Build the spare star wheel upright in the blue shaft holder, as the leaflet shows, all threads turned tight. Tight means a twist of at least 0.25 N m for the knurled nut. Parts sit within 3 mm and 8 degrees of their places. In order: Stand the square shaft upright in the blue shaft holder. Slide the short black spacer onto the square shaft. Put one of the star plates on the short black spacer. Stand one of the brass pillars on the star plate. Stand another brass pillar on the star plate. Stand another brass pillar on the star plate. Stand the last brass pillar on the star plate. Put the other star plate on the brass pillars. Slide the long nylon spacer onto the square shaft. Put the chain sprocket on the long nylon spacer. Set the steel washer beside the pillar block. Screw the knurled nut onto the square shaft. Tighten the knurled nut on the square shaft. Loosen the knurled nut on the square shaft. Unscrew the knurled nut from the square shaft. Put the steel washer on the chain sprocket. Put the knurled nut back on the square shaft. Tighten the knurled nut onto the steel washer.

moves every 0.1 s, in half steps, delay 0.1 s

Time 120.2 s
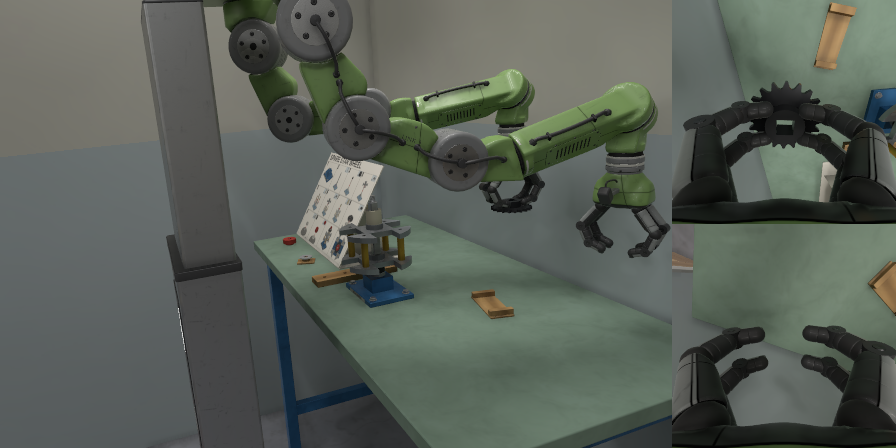C515 R620585482500600501430499572036t518474630i518526630m482527631r482474631e544535475 L593572548500600500403500476024t518522630i518481630m482480631r482522631e515516557

Re504504500 L505398460500484500500e524448480
L502422470500488502500e521456486
L502446480500494502500e517472489
Re502492500 L499472492e512490495
Le506496498
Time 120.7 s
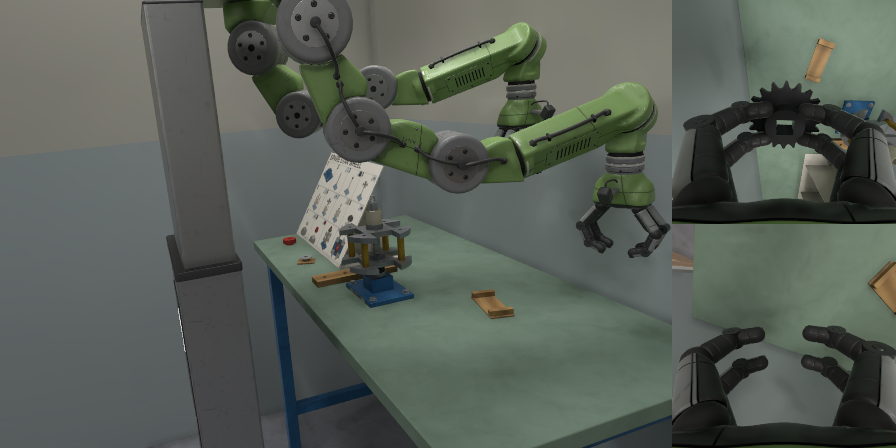C515 R620585482500600501430499572036t518474630i518526630m482527631r482474631e544535475 L595552539499600500406499465024t518522630i518481630m482480631r482522631e520504552

L496494502
hold
hold
hold
B498501500
B491505500
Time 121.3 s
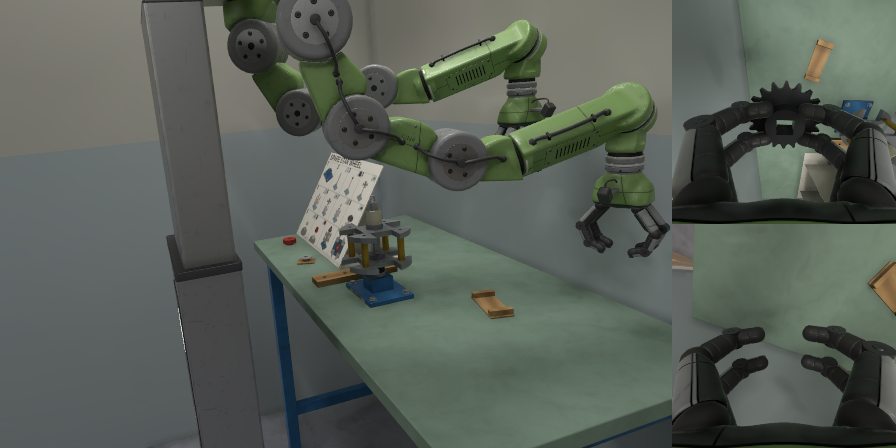C515 R620585482500600501430500572036t518474630i518526630m482527631r482474631e544534475 L594552539499600500406499465024t518522630i518481630m482480631r482522631e520504552

B481511500
B471516500
B463521500
B456525500
B450528500
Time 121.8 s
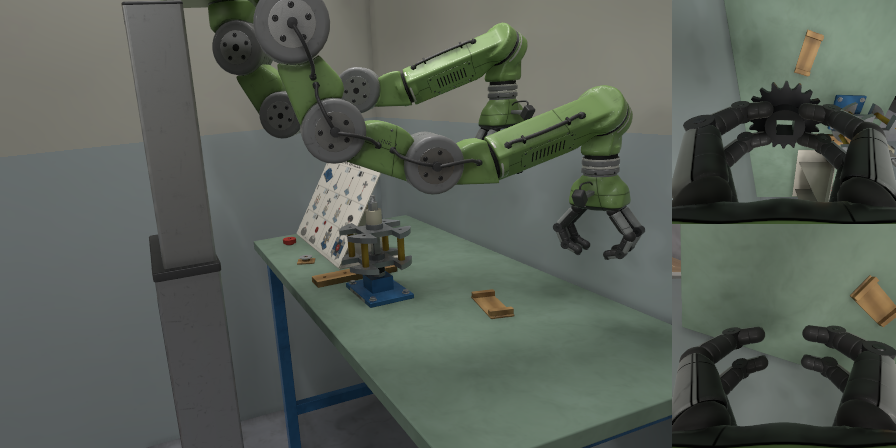C515 R608585485500600501430499572036t518474630i518526630m482527631r482474631e530535477 L582552541499600500406499465024t518522630i518481630m482480631r482522631e505504554

B446530500
B444532500
B443532500
B444531500
B447530499
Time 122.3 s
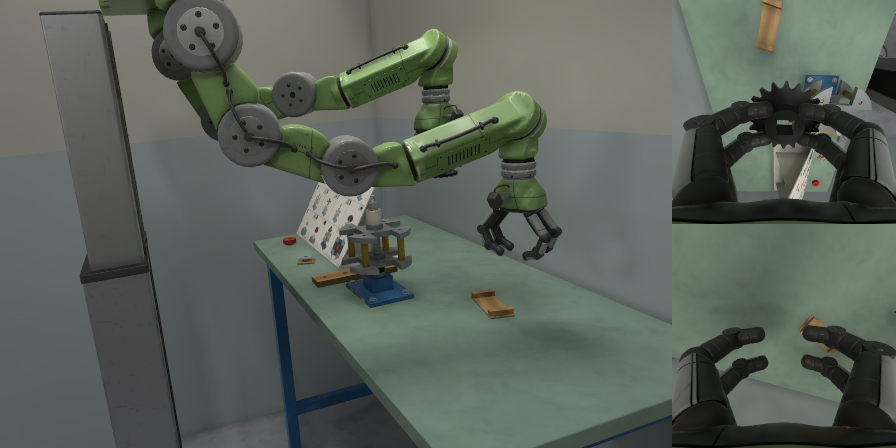C515 R570585491500600501430499572036t518474630i518526630m482527631r482474631e490534484 L544552548499600500406499465024t518522630i518481630m482480631r482522631e466504561

B452527499
B458524500
B466519500
B475514500
B484509500
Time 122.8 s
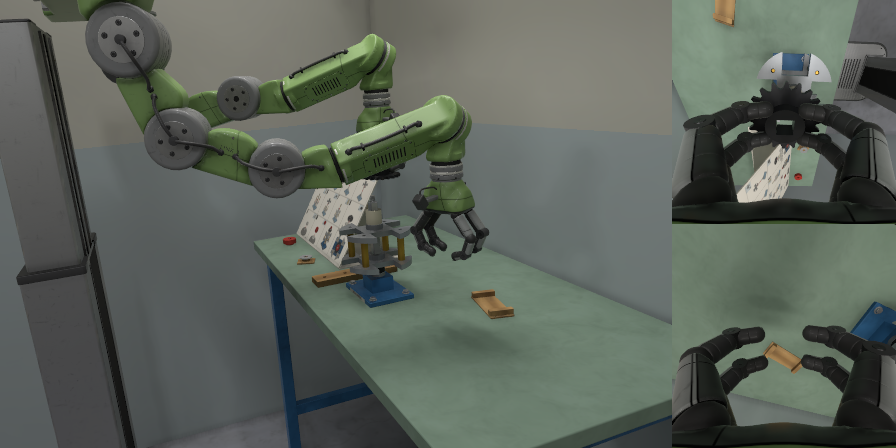C515 R543584495500600501430500572036t518474630i518526630m482527631r482474631e466534488 L517552552500600500406500466024t518522630i518481630m482480631r482522631e442504565

hold
hold
hold
hold
hold
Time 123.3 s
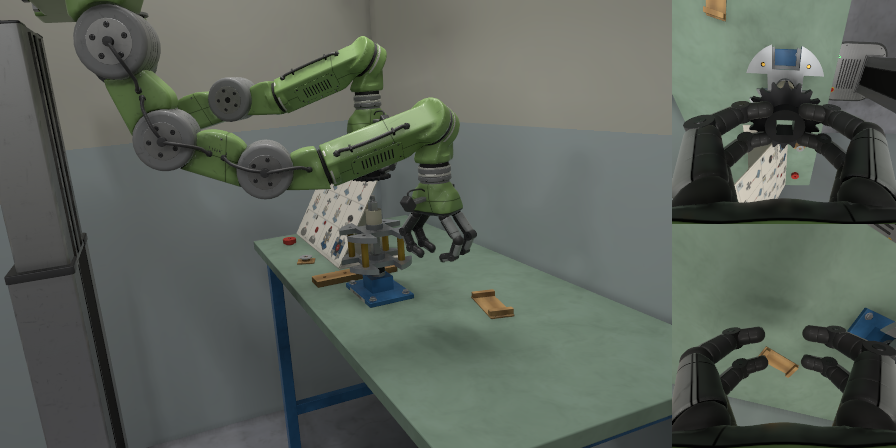C515 R542585496500600501430499572036t518474630i518526630m482527631r482474631e464534488 L516552552499600500406499465024t518522630i518481630m482480631r482522631e440504565

hold
hold
hold
hold
hold
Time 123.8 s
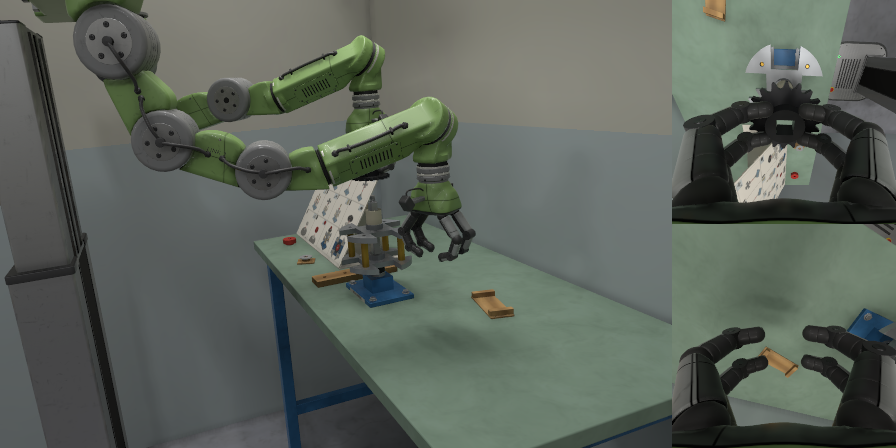C515 R540584496500600501430500572036t518474630i518526630m482527631r482474631e464534488 L515552552500600500406500466024t518522630i518481630m482480631r482522631e440504565

Re506510500 L492514501
L486528503
L488532503
L494522502
L494516502
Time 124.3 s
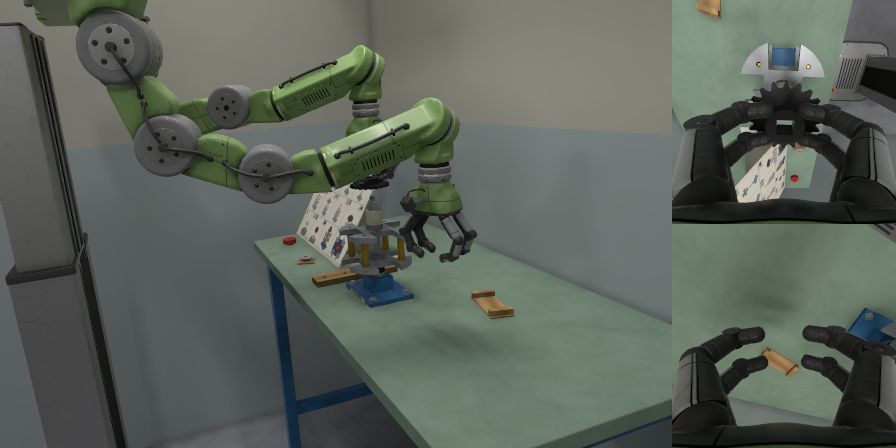C515 R541584496500600501430500572036t518474630i518526630m482527631r482474631e464536488 L514558553499600500406499466024t518522630i518481630m482480631r482522631e439510566

hold
hold
hold
hold
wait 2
L496496502
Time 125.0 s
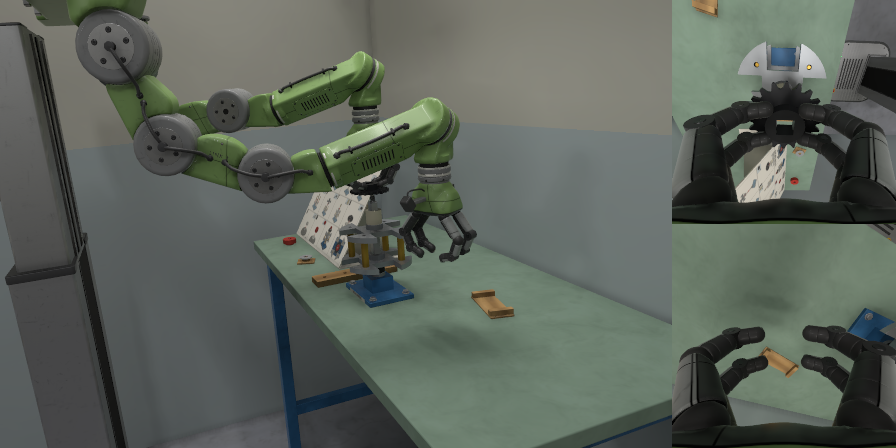C515 R541585496500600501430499572036t518474630i518526630m482527631r482474631e464536488 L514560553499600500406499466024t518522630i518481630m482480631r482522631e438510566

hold
L496496502
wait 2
L498498502
L500500500
L502502498
L502504498
L500506498
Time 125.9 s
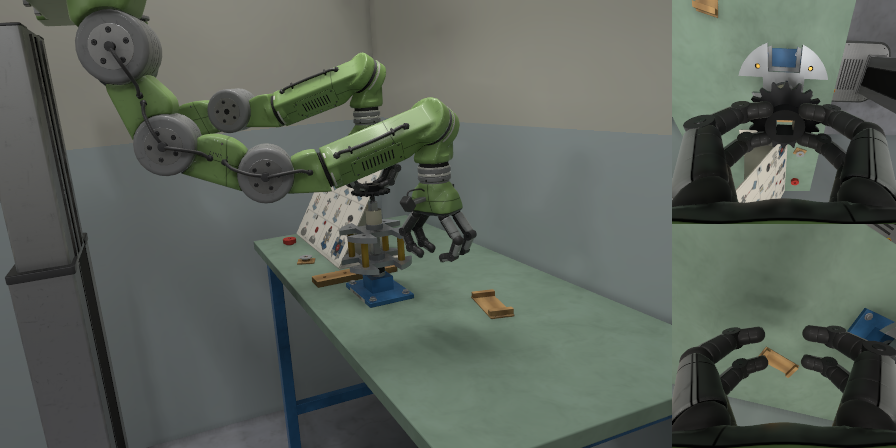C515 R541585496500600501430500572036t518474630i518526630m482527631r482474631e464536488 L515561552499600500406499466024t518522630i518481630m482480631r482522631e439510565

L498506500
L498504500498500498500
L498506502
L496506502
L496508502
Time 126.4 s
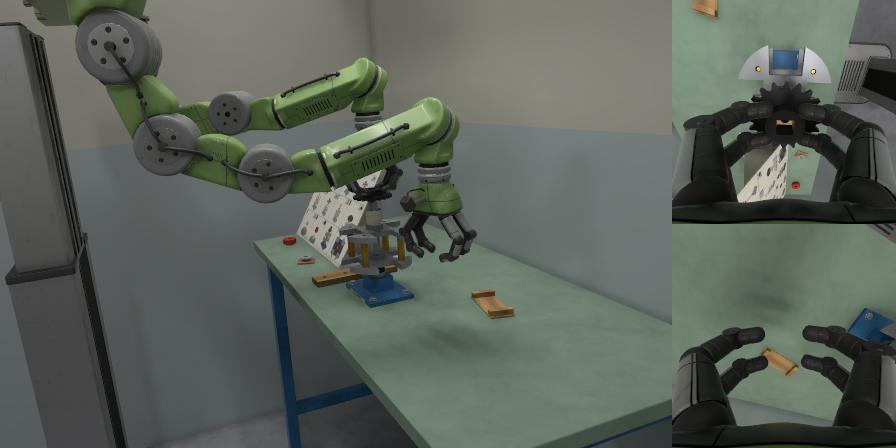C515 R541585496500600501430500572036t518474630i518526630m482527631r482474631e464536488 L515563552500600499406500466024t518522630i518481630m482480631r482522631e439512565

L496508502
L496508502
L496506502
L496506500
L496508502
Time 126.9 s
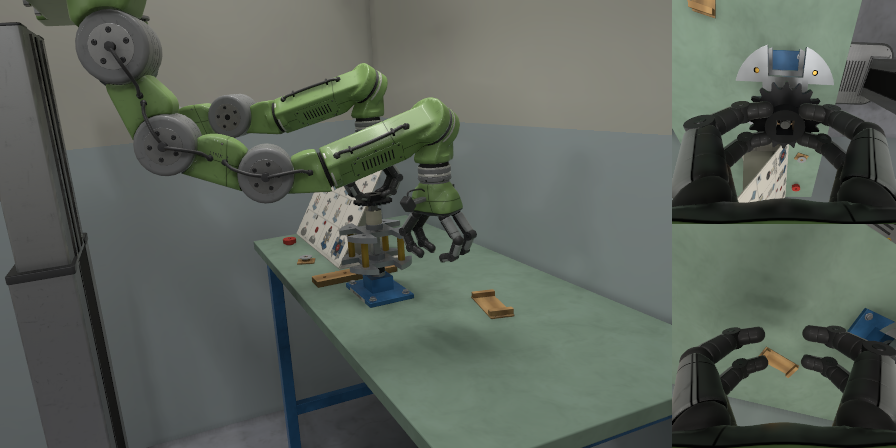C515 R541585495500600501430499572036t518474630i518526630m482527631r482474631e464536488 L515567552500600499406500466024t518522630i518481630m482480631r482522631e439514566

L496508502
L496506502
L496506502
L496506502
L496506502
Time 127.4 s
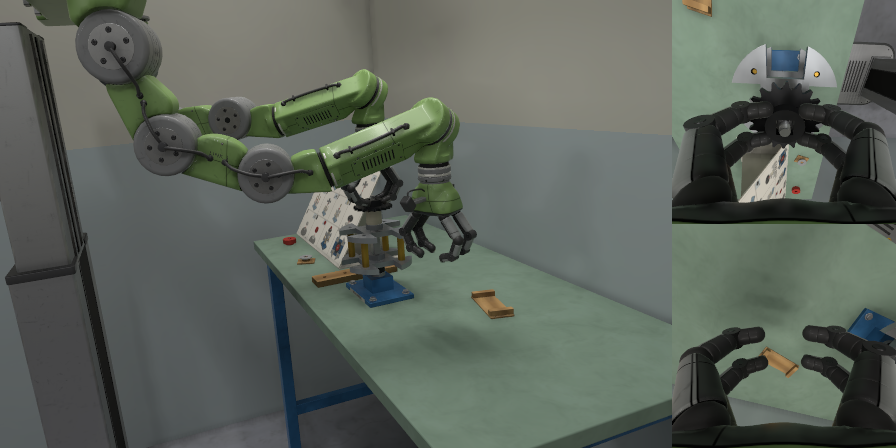C515 R541585496500600501430499572036t518474630i518526630m482527631r482474631e464536488 L515569552500600499406500466024t518522630i518481630m482480631r482522631e439515566

L496504502
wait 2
L496500504t500498499i500505497m500506497r500493497
L494498503t500501500i500501500m500501500r500499500
L494496503i500499500m500499500r500501500
L494492503t500502500i500498500m500498500r500502500
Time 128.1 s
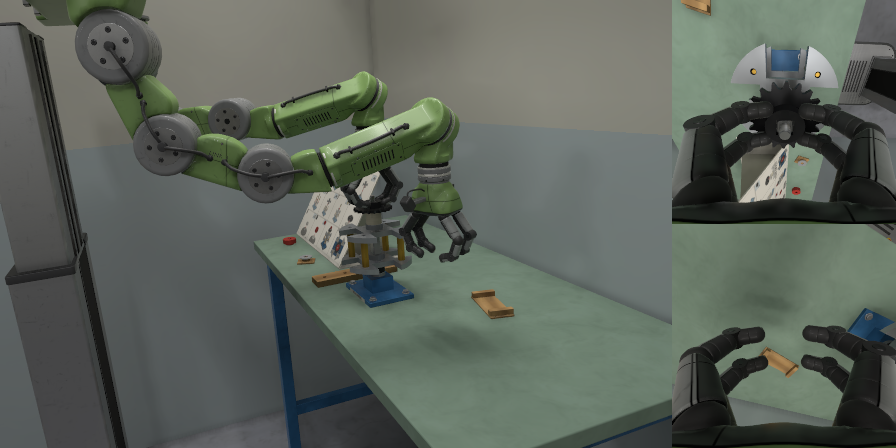C515 R541585496500600501430499572036t518474630i518526630m482527631r482474631e464536488 L515570552500600500406500466025t518522630i518481631m482480631r482522631e438516566

L494474502t500503500i500497500m500497500r500503500
L496456502t500500499i500501500m500500499r500501500
L493448509t500501500i500497500m500497500r500502500
L484458521500500502500
L468488546500498502500t500501501r500501499
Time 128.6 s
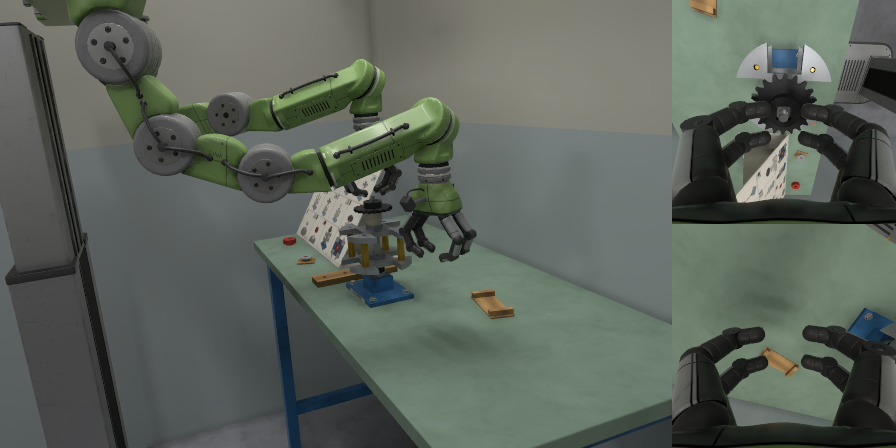C515 R541584496500600501430500572036t518474630i518526630m482527631r482474631e464536488 L514562553500600499406500466029t518524629i518479631m482478631r482524631e438511566

L452518570r500500499e459534533
Re504500500 L440538589500496500500e449552540
Re504496500 L436548597500494500500e443554539
Re504494500 L432552597502494502500e443550537
L432558597502494502500
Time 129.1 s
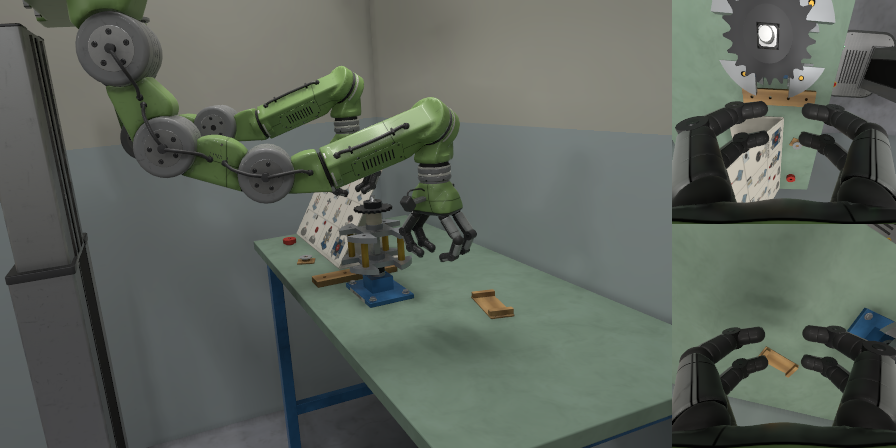C515 R541584496500600501430499572036t518474630i518526630m482527631r482474631e465536488 L500568574500600499407500462033t518525630i518476631m482476631r482525630e422523577

L434560593500492502500
L434560593500492502500
L432562591502494500500
L432564591502492500500
L434564589502492500500
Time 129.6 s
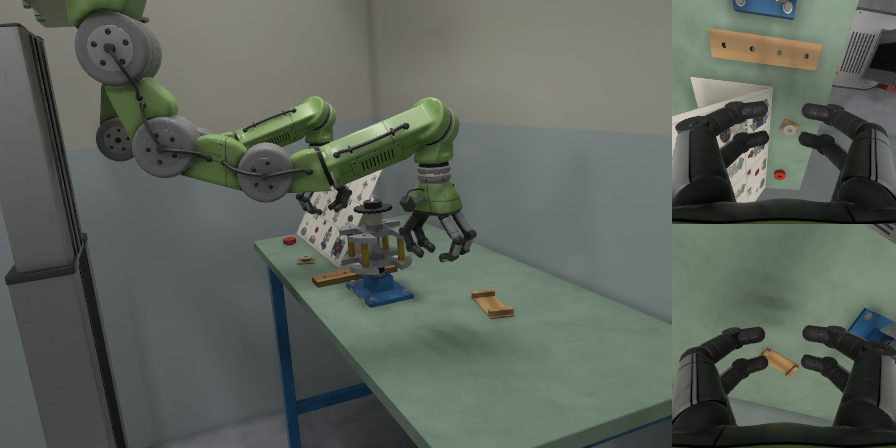C515 R541584496500600501430499572036t518474630i518526630m482527631r482474631e465535488 L484583597500600499410499457033t518525630i518476631m482476631r482525630e409533582

L437564587502494500500
L443562578502494500500
L453558562
L471552536502498500500
L491542511
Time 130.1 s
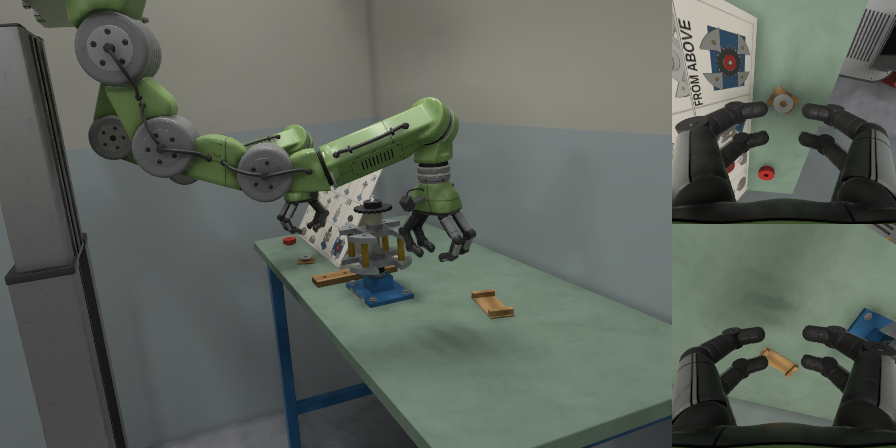C515 R541584496500600501430500572036t518474630i518526630m482527631r482474631e465535488 L468602620500600499413499451033t518525630i518476631m482476631r482525630e398542586

L498524500
hold
hold
hold
hold
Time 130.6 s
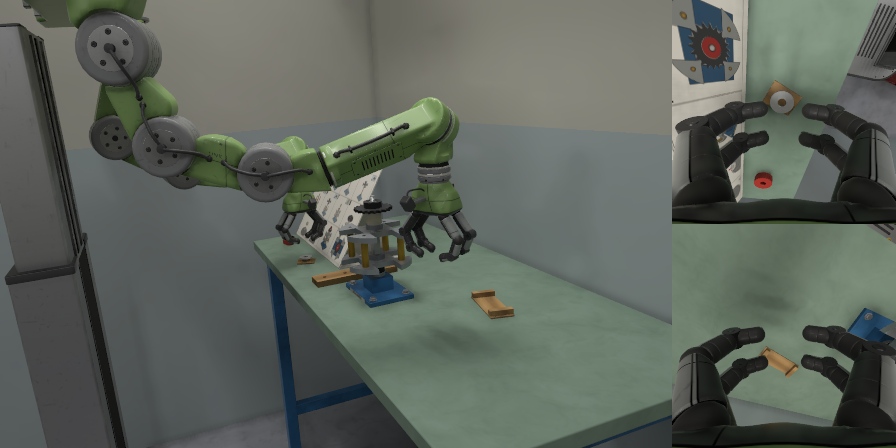C515 R541584496500600501430500572036t518474630i518526630m482527631r482474631e465535488 L467607621500600500413500451033t518525630i518476631m482476631r482525630e398544586

hold
hold
L500500498
L502500498
hold
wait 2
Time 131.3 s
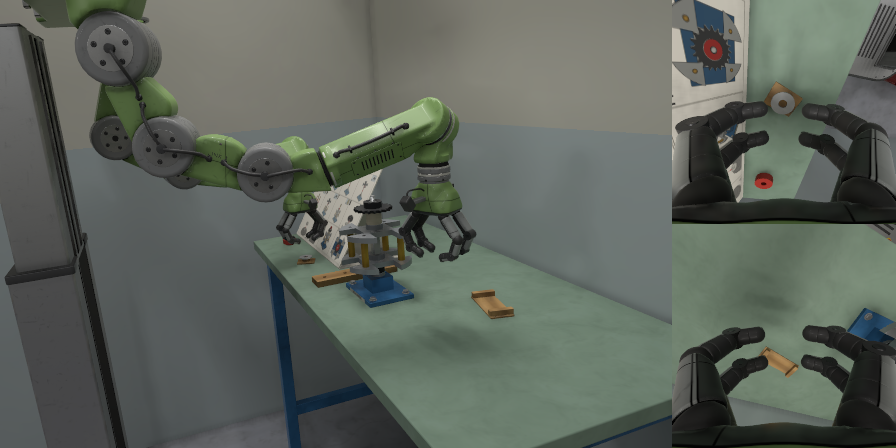C515 R541584496500600501430500572036t518474630i518526630m482527631r482474631e465535488 L468607621500600500413500451033t518525630i518476631m482476631r482525630e399544586

L500516500
L502536498
L502546498
L500544500t501497500i500503500m500503500r500497500
L498538500t501494500i500505500m500505500r500495500
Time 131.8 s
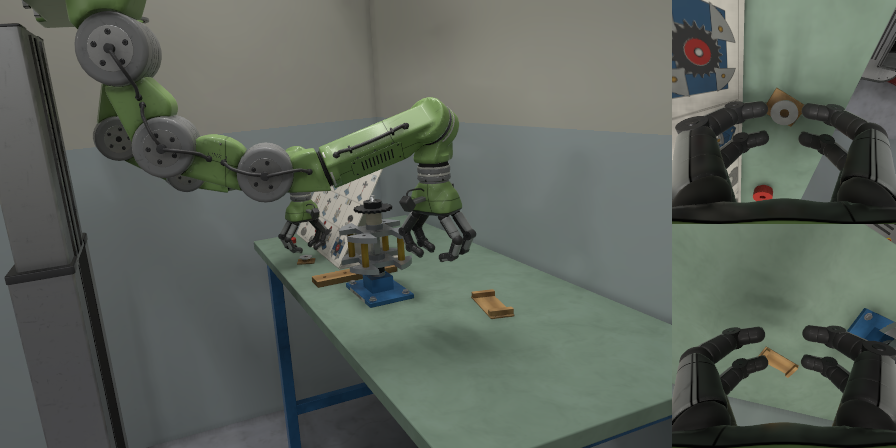C515 R541584496500600501430500572036t518474630i518526630m482527631r482474631e465536488 L469616620499600500413499451032t518524630i518476631m482476631r482524630e400546587

L496526500i500505500m500505500
L496512500t500497500i500505500m500505500r500495500
L496504500t500498500i500505500m500505500r500495500
L498500500i500505500m500505500r500495500
Lt500497500i500505500m500505500r500495500
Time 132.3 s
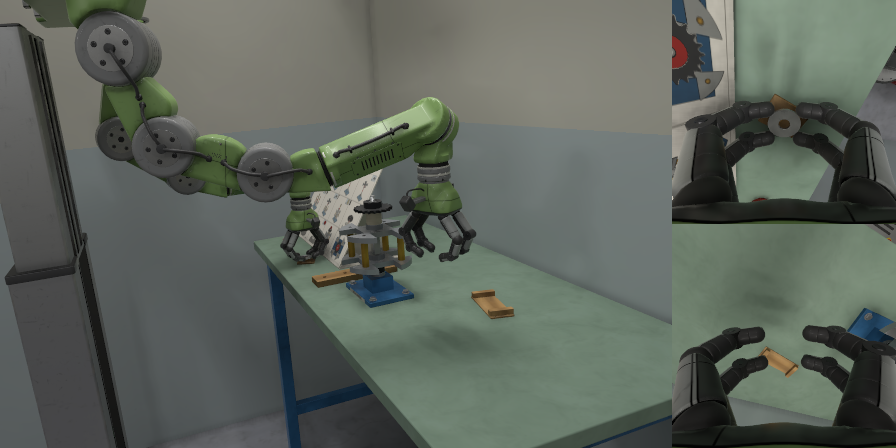C515 R541584496500600501430500572036t518474630i518526630m482527631r482474631e465536488 L468620620500600500413500451018t519518630i518484631m482484631r482517630e400547587

Lt500497500i500505500m500505500r500495500
Lt500496500i500501500m500501500r500501500
Lt500501500i500501499m500501499r500499499
Lt500499499i500504498m500504498r500496498
Lt500498498i500507496m500507497r500493497
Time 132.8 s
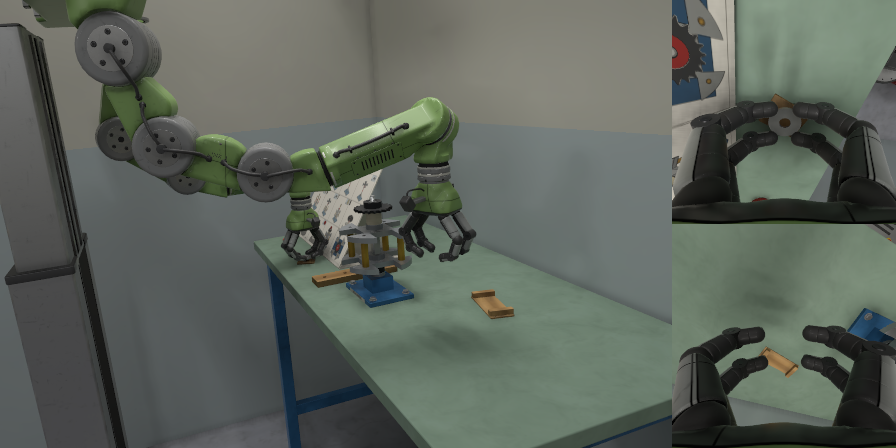C515 R541584496500600501430500572036t518474630i518526630m482527631r482474631e465535488 L468620620500600500413500451014t519516630i518486631m482486631r482516630e400547587

Lt500498499i500505498m500505498r500495498
Lr500495498
hold
L498496500
Re502498500 L496472502e500502500
L498444500
L514426477500502500500
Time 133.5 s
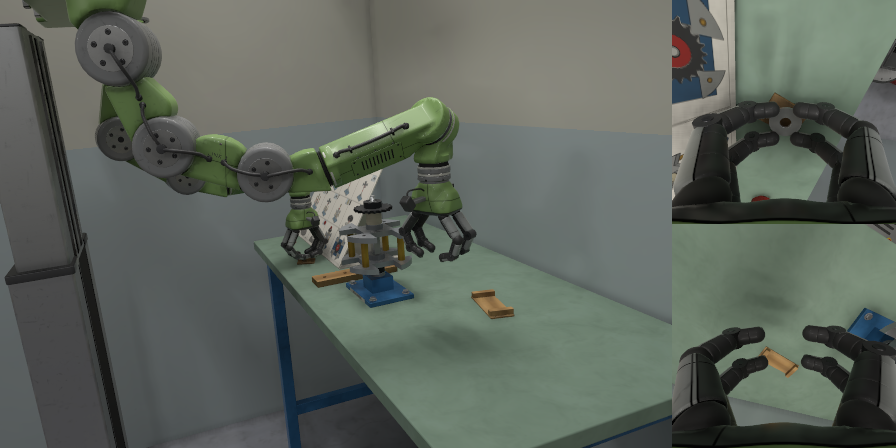C515 R541584496500600501430500572036t518474630i518526630m482527631r482474631e465535488 L468616621500600500413500451012t519516630i518487630m482488630r482515630e399547586

L532414450t500498499r500494498
L548406430500504502500
L557404420500506502500
L561402417498506500500i500505498
L561404415498506500500
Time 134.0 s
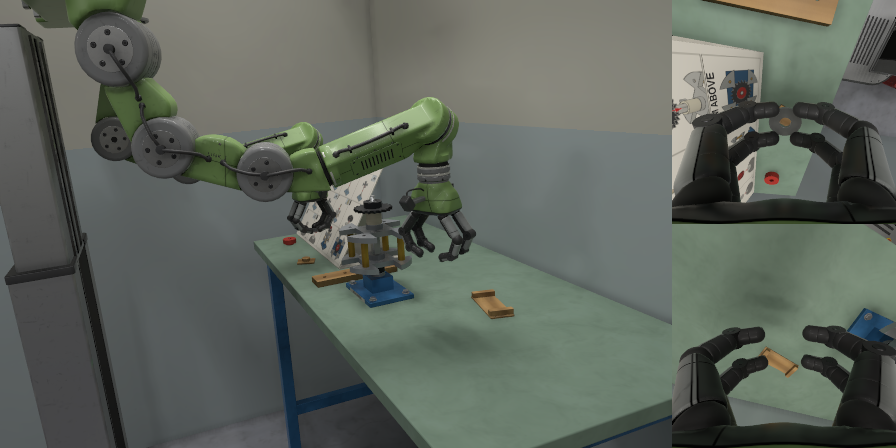C515 R541584496500600501430500572036t518474630i518526630m482527631r482474631e465535488 L479592605500600501411500454012t519516630i518487631m482487631r482515631e407536583

L562406411498508500500
L562412409498508500500
L564420405498508500500e568444474
L566428401498508500500e571446468
L567440397498508500500e573448462
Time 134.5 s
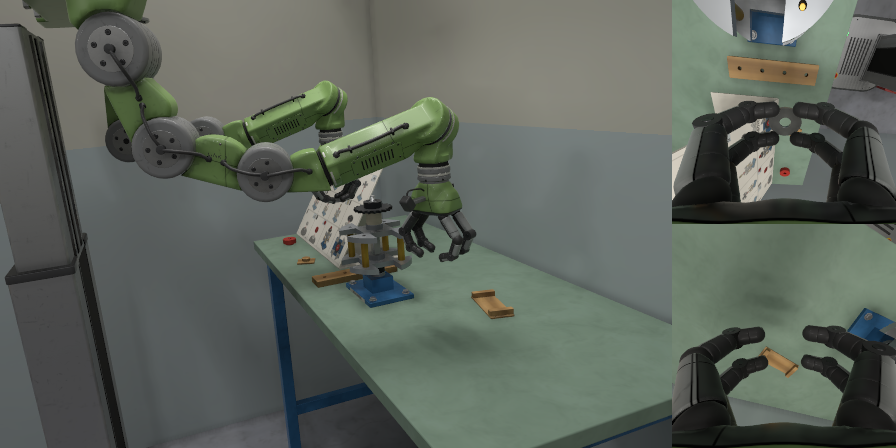C515 R541584496500600501430500572036t518474630i518526630m482527631r482474631e464535488 L497569580499600500408500461012t519516630i518487631m482487631r482515631e424521576

L567448393498506500500e574448456
L563462399500506498500
L553476412
L531502446498502498500
L512520477
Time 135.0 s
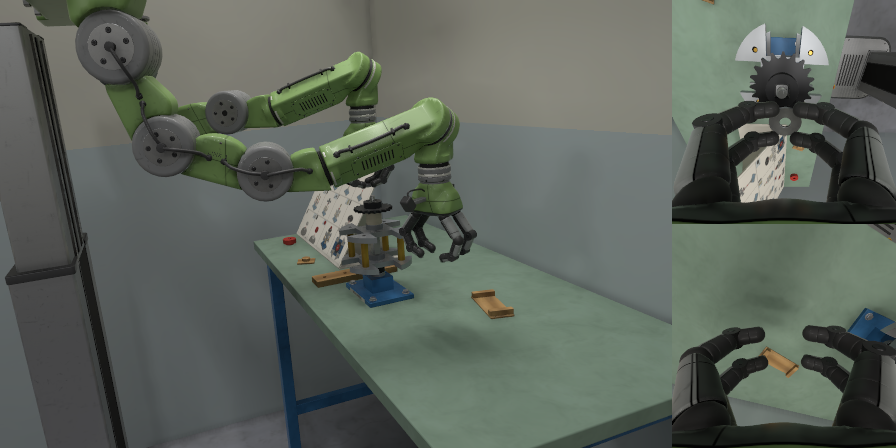C515 R541585495500600501430500572036t518474630i518526630m482527631r482474631e464535488 L514559554499600501406499465012t519516630i518487631m482487631r482515631e440509566

L500518496
hold
hold
hold
hold
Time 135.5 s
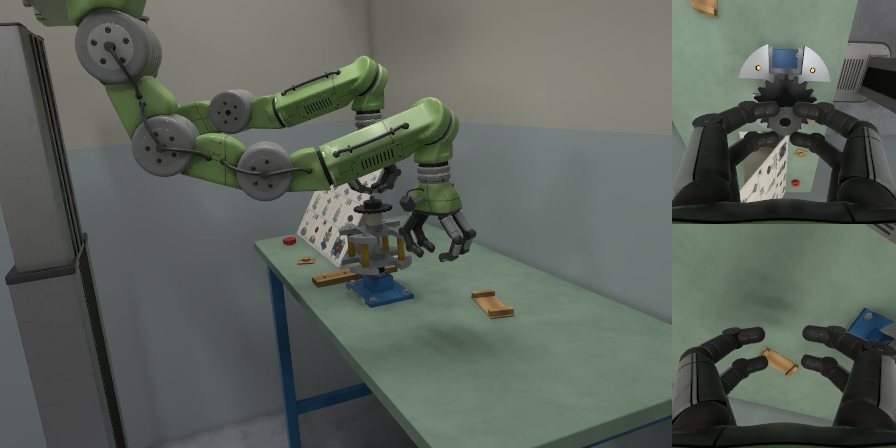C515 R541584496500600501430500572036t518474630i518526630m482527631r482474631e464535488 L515562552499600500406499466012t519516630i518487631m482487631r482515631e440511565

L496502502500502498500
L496506502
L496508502500500498500
L496508502
L496508502
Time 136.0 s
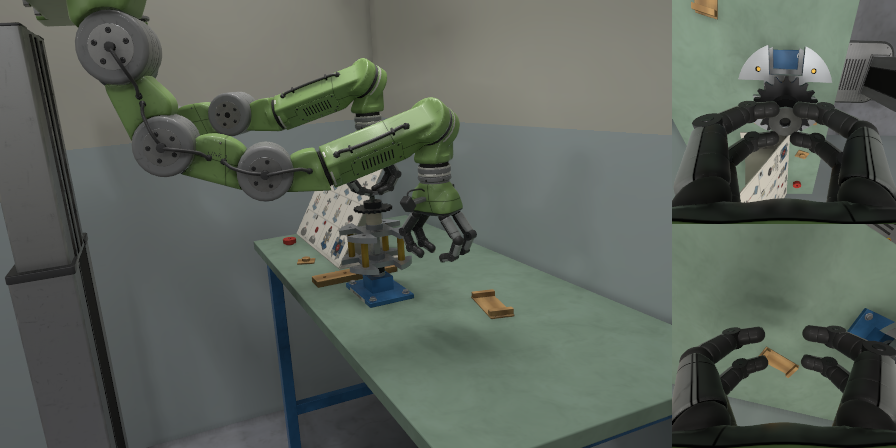C515 R541584496500600501430500572036t518474630i518526630m482527631r482474631e464535488 L515564552500600500406500466012t519516630i518487631m482487631r482515631e439513565

L496510502
L496510502
L498508502
L498506502
L498508502
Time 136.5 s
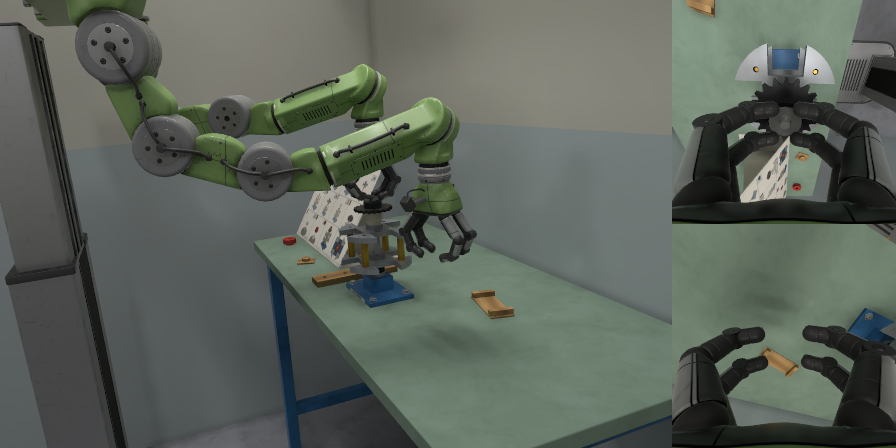C515 R541585496500600501430499572036t518474630i518526630m482527631r482474631e464535488 L515567552500600500406500466012t519516630i518487631m482487631r482515631e439514565

L496508502
hold
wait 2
L496500502t500499499i500502499m500502499r500497499
L496498504t500499500i500501500m500501500r500499500
Lt500501500i500499500m500499500r500501500
